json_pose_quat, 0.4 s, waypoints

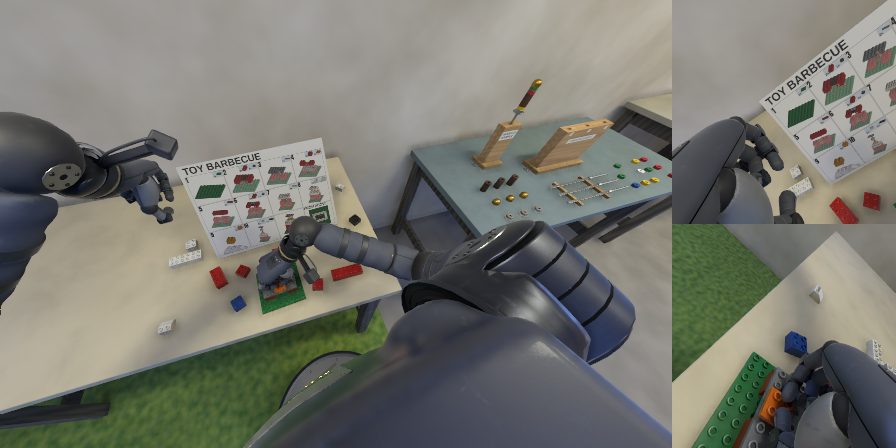R 405 -59 41, 0 1 -100, 25 97 1, 0, tips 18 35 106, 19 57 107, 6 44 74, -10 40 66, -21 39 59. L 522 40 338, 0 0 -100, -97 26 0, 12, tips 18 -28 106, 17 -66 108, 6 -44 74, -10 -40 66, -22 -39 59. Base. Head -37 53. Camera 110 -44 662, 48 -36 -80, -60 -80 0
{"right": {"position": [0.405, -0.059, 0.041], "rotation": [0.000, 0.127, 0.992, 0.004], "gripper": 0.000, "thumb": [0.018, 0.035, 0.106], "index": [0.019, 0.057, 0.107], "middle": [0.006, 0.044, 0.074], "ring": [-0.010, 0.040, 0.066], "little": [-0.021, 0.039, 0.059]}, "left": {"position": [0.522, 0.040, 0.338], "rotation": [0.002, 0.609, -0.793, 0.000], "gripper": 0.012, "thumb": [0.018, -0.028, 0.106], "index": [0.017, -0.066, 0.108], "middle": [0.006, -0.044, 0.074], "ring": [-0.010, -0.040, 0.066], "little": [-0.022, -0.039, 0.059]}, "base": [0.000, 0.000, 0.000], "head": [-0.640, 0.926]}

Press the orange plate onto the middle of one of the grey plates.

{"right": {"position": [0.404, -0.060, 0.027], "rotation": [0.000, 0.126, 0.992, 0.003], "gripper": 0.002, "thumb": [0.017, 0.034, 0.106], "index": [0.018, 0.060, 0.108], "middle": [0.006, 0.044, 0.075], "little": [-0.021, 0.039, 0.060]}, "left": {"thumb": [0.018, -0.029, 0.105], "little": [-0.021, -0.039, 0.059]}, "head": [-0.638, 0.925]}
